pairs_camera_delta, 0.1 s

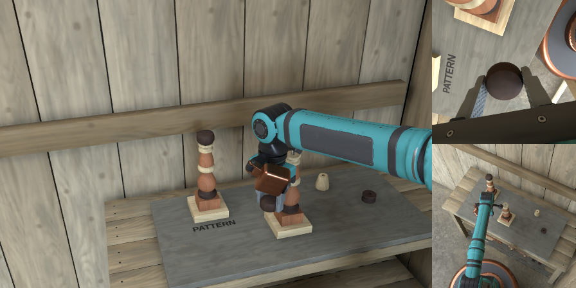R 138 149 1103, 1 88 48, 75 31 -59, 48. Camera 1602, -2 -88 -48

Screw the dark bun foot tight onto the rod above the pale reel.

position x=+11 y=-47 z=-12 rotation rx=-0.2 ry=-9.7 rz=-5.3 grip=-20
